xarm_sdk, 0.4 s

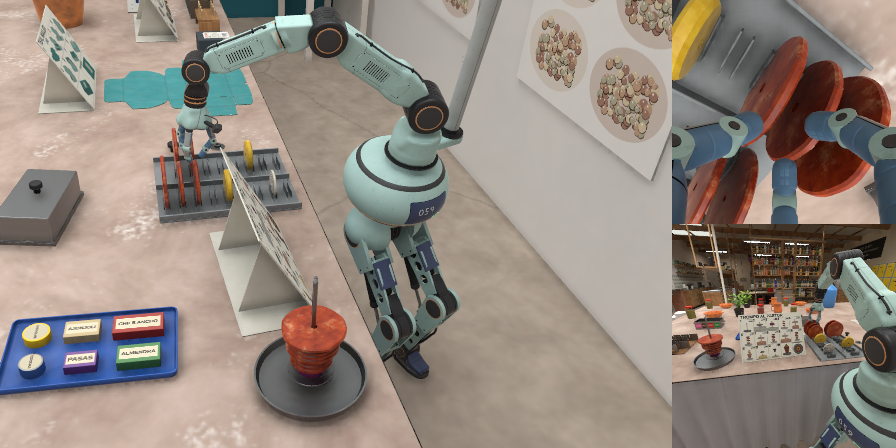R -319 -594 167, -4 -9 -99, -25 -96 10, 33, tips 0 -25 147, 21 12 147, -21 12 146. Base. Camera 1196 -1258 1060, -65 51 -56, 58 81 6
arm.set_servo_cartesian([-319.4, -593.5, 166.6, 174.2, 0.9, -14.7])
arm.set_gripper_position(195)
arm.move_thumb(0.0, -24.6, 146.6)
arm.move_index(21.0, 12.3, 146.5)
arm.move_middle(-20.6, 12.4, 146.5)
base.move(0.0, 0.0, 0.0)

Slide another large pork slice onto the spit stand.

arm.set_servo_cartesian([-330.9, -588.4, 154.4, 174.1, 0.0, -19.9])
arm.set_gripper_position(198)
arm.move_thumb(0.0, -24.7, 146.4)
arm.move_index(21.4, 12.6, 146.6)
arm.move_middle(-20.9, 12.6, 146.6)
